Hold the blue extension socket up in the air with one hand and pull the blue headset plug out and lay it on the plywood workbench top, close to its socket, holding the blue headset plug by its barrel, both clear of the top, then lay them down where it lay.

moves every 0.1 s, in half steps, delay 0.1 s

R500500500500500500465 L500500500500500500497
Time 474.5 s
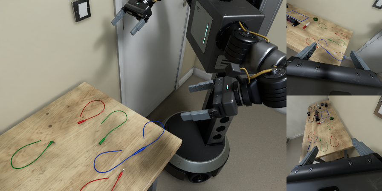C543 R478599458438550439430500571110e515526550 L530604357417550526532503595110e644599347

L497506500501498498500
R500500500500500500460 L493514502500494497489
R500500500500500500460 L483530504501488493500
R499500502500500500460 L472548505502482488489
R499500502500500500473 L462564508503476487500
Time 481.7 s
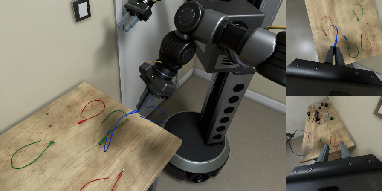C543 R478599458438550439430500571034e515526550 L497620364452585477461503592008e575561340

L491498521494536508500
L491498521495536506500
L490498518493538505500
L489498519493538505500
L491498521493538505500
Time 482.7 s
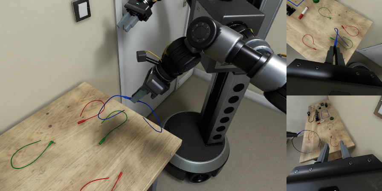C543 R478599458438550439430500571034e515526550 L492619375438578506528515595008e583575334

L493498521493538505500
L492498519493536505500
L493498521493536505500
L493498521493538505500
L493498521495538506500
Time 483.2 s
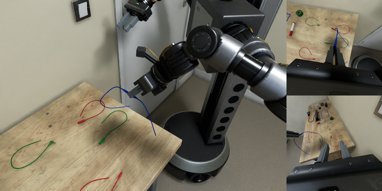C543 R478599458438550439430500571034e515526550 L490619380440576523558523578008e583578333

L495498519495536506500
R501500498 L496498520492536506500
R501500496502498501500 L496498520492536506500
R506504484503494505500 L493498521493538505500
R512508466504490508500 L495498519493538505500
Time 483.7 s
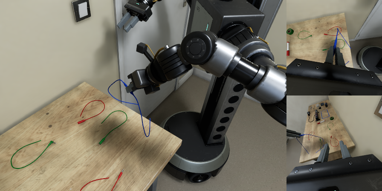C543 R478599457439550439429499570034e515526549 L488618386446575538580531552008e580578334

R520514444508484512500 L496500517493536505500
R526518428512478517500 L496500517493536505500
R531520419512474520500e498516431 L496500517493536505500
R533522413512472520500e500518428 L496498517493536505500
R533520413511474522500 L497498519493536505500
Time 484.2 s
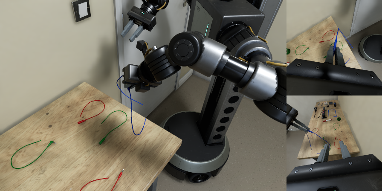C543 R485604439444547432418482555034e514530532 L487618391458576550591537520008e574575336

R533522413512474523500 L497500519493538505500
R529524415512474520500 L496500517493538505500
R524524421512476517497e502530444 L496500517493536505500e470472517
R512528432508482515500e501530449 L497500516495532503500
R499530445505488509496e482542462 L498498514495526503500
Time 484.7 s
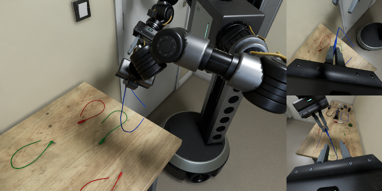C543 R492611417452545425414461532034e515538515 L486618395473578557590542485008e566568339

R488530459502492504500e464554478 L498498509496520502500
R480530471e459554490 L498500506497512503500
R481522482e472540493 L497500503499506502500
R491512490
R498504496
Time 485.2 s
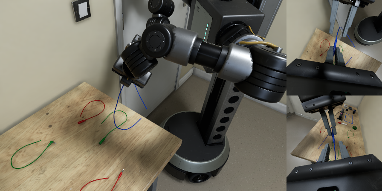C543 R489618408454545424414458528030e508548511 L485618397479579558586543473008e564566341

hold
hold
hold
hold
hold
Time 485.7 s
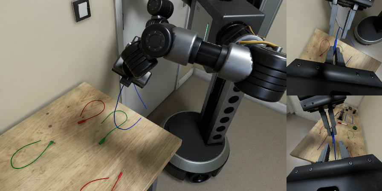C543 R488618407454545423414458528030e507549511 L485618397480579558586543473008e563566341

hold
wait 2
R498502496500500500497
R495504491500500500490
R492506485e494516492
R491508482500500503500e489524491
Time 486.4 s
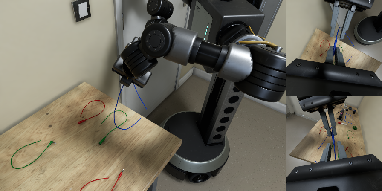C543 R488619406454545424414458528020e507551510 L485618397479579558586543473008e563566341

R492508485e488526493
R493506489e487522497
R497502495
R500500500500500500497
L502500501
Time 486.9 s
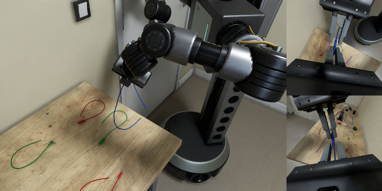C543 R486620403453544424414457528020e505556508 L485618397479579558586543473008e563566341

R500498500500500500480
R500500500
hold
hold
hold
hold
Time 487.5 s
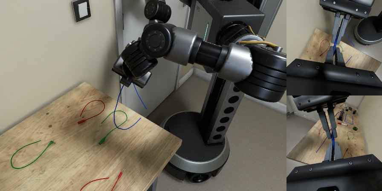C543 R486620403453544424414457527005e505556508 L485618397479579558586543473008e564566341

R502500504
R501500508
R504500514
R506500521
R510500529
R512498533
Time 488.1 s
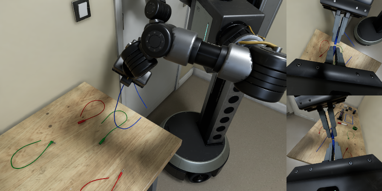C543 R487620406453544424414457528005e504554511 L485618397480579558586543473008e563566341

R508498528
R506500518
R502500510
hold
hold
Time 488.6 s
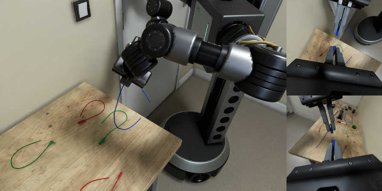C543 R488620411453544424414457528005e503553514 L485618397479579558586543473008e564566341

hold
hold
hold
hold
hold
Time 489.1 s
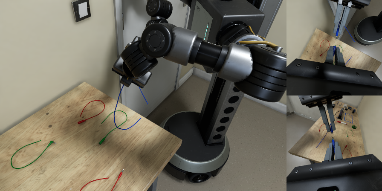C543 R488620411453544424414457528005e503553514 L485618397479579558586543473008e564566341

hold
hold
hold
hold
hold
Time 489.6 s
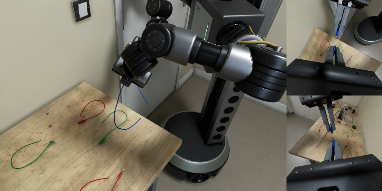C543 R488620411453544424414457528005e503553514 L485618397479579558586543473008e563566341

hold
hold
hold
hold
hold
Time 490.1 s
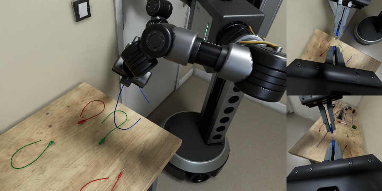C543 R488620411453544424414457528005e503553514 L485618397479579558586543473008e563566341

hold
hold
L501498498500496500500
L501498496501490498500
L501498493504482498500
L502500488505476497500
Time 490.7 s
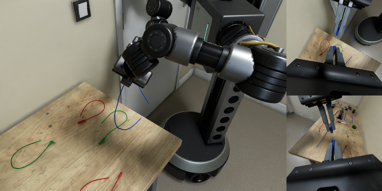C543 R488620411453544424414457528005e503553514 L486618396477579558588542477008e566568340

L502500486507470495500
L503498484507464495500
L503498484507462495500
L504498483507462495500
L503498481507464495500
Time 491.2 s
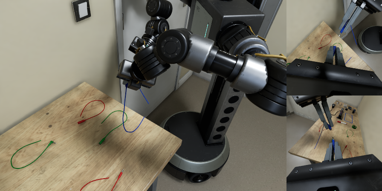C543 R488620411453544424414457528005e503553514 L486618392463576553592539508008e573574336

R500500500 L503498481507464495500
L503500481507462495500
L503500481507462495500
L503498481507464495500
L503498481507462495500
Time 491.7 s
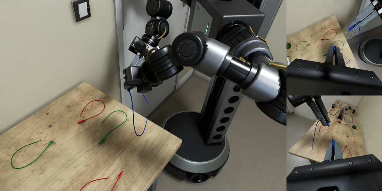C543 R488620410453544424414457528005e503553514 L487617387449575543585533542008e579578334

L505500481507462495500
L505500481507464495500e513498500
L504500480507464495500
L504498480508462494500
L505500481508462494500
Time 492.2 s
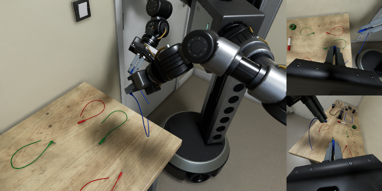C543 R488620410453545424414457528005e503553514 L488617382441575530568527568008e582579333

L505500481507462495500
L507500479505462494500
L507500479505462494500
L505500481507464495500
L505500481507464495500
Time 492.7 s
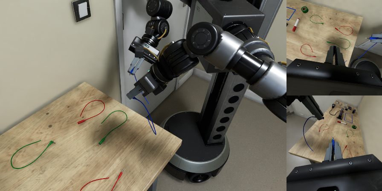C543 R488620410453544424414457528005e503553514 L489617376437577513541518590008e582577334

L507500479507462495500
L508500478507462495500e494474508
L508500481507464495500
L508500481505464494500
L508500481505462494500
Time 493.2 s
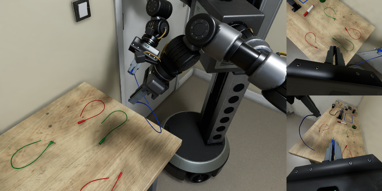C543 R488620410453544424414457528005e503553514 L491618370439579497508510599008e580572336

L508500481508462494500
L508500481508462494500
L509500479507462495500e486466517
L511500481507464495500e491458521
L510498482507464495500
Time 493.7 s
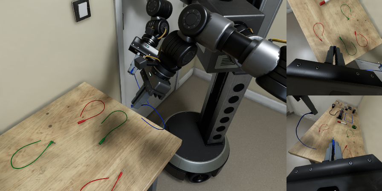C543 R488620410453545424414457528005e503553514 L494618364448583481470503595008e575562340

L510502482505464494500
L510510482505466494500e483474517
L509526486504472495500e485484511
L505540491504480498500e485502503
L504560495503488500500
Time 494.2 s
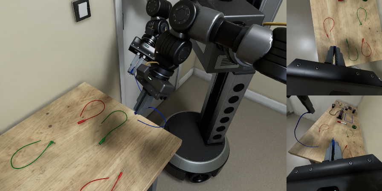C543 R488620410453544424414457528005e503553514 L496621360459586471443501582008e571558343

L503574497
L501584498
L500586500
L499586502500500500500e478534492
L500586503e478540492
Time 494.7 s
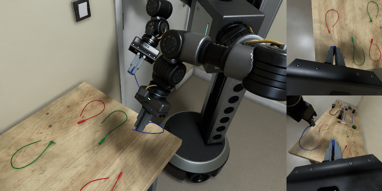C543 R488620410453545424414457528005e503553514 L496643359460587470440500580008e565568340

L500584503
L500584500
L500578500e485552490
L502570501e492556488
L502554501e494546492
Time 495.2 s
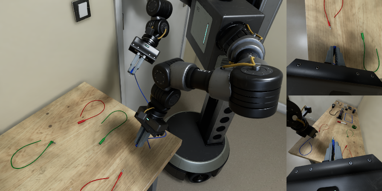C543 R488620410453545424414457528005e503553514 L496663359460587470440500580008e560578339

L500536500e497534495
L500522500e501524496
L502512501e504520495
Le503512497
hold
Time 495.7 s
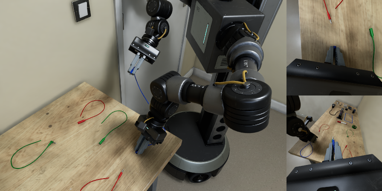C543 R488620410453545424414457528005e503553514 L496673359460587470440500580008e559587337

hold
hold
L500500500500500500514
hold
hold
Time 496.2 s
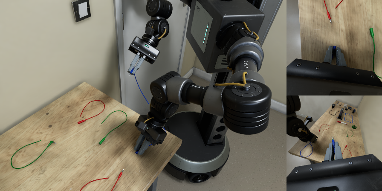C543 R488620410453545424414457528005e503553514 L496673359460587470440500580022e559588337

hold
L499498502
L499490502
L500482500
L500472503500504500500
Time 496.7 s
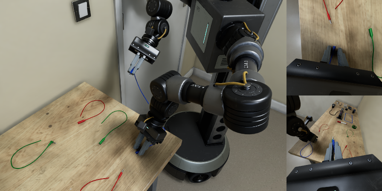C543 R488620410453545424414457528005e503553514 L496671359460587470440500580022e559587337

L499462507499510502503
L497458510496518502500
L495460512495526503500
L494464516495532503500
L493466518493534505500
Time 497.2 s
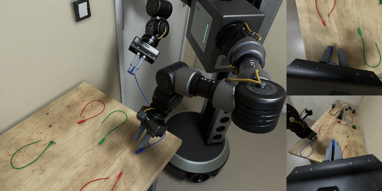C543 R488620411453544424414457528005e503553514 L496662362454585475454501589025e564585336

L493468521492536506500
L493470521493538505500
L492470522493538505500
L493470521493536505500e535502492
L495468522493536505500
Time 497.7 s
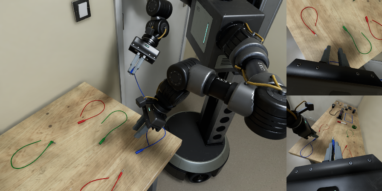C543 R488620410453545424414457528005e503553514 L493652368443581488490507599025e575587333

L495468522492538506500
L495470522492538506500
L495470522495536506500
L496470520493536505500
L495468522493538505500
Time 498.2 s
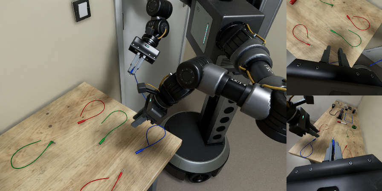C543 R488620410453544424414457528005e503553514 L492645373438578502520513597025e581589332

L495468522493538505500
L496468520493538505500
L498470522493536505500
L498470522493536505500
L498470522493536505500
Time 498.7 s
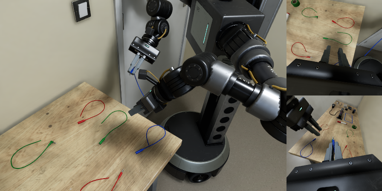C543 R488620410453544424414457528005e503553514 L491636379438576521554522581025e585590331

L498470522493538505500
L498470522493538505500
L498470522495538506500
L498470522495536506500e492482504
L499470520493536505500
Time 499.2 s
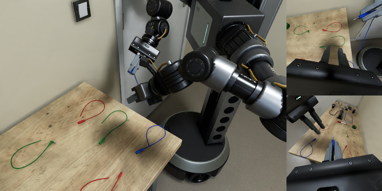C543 R488620410453544424414457528005e503553514 L491628385445575537577530556025e583587332

L501470521493536505500
L501470521493536505500
L499470520492538506500
L499470520492538506500
L499470520493536505500
